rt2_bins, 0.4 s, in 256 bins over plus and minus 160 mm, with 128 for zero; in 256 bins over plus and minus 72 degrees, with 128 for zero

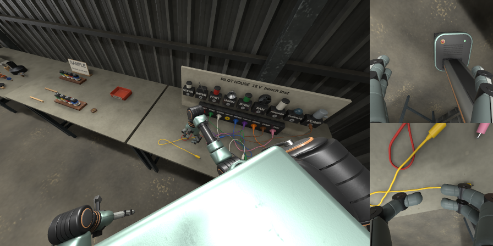R 455 -235 88, -8 13 -99, -85 -52 0, 25, tips 0 -22 130, 12 21 131, -12 21 130. L 233 248 131, 0 -1 -100, -9 -100 1, 126, tips 0 75 145, 12 -74 147, -12 -74 147. Base. Head -26 53. Camera 119 -32 798, 54 -26 -80, -44 -90 0

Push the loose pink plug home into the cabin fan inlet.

0 128 127 128 128 128 128 204 128 128 128 128 128 128 128 128 128 128 127 128 128 128 128 0 128 128 128 128 128 128 128 128 128 142 107 110 128 128
